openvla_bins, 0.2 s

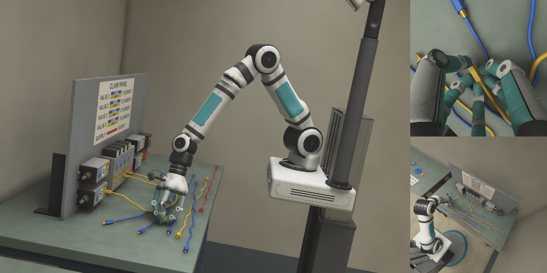R -134 270 1411, -25 95 -20, 20 25 94, 25, tips 0 -30 146, 15 -5 147, 9 12 147, -9 13 147, -15 -5 147. Base. Camera 565, 15 -97 -19

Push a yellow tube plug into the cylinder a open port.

129 126 129 106 124 135 38 128 128 128 129 128 128 128 128 128 129 127 127 127 128 128 128 128 128
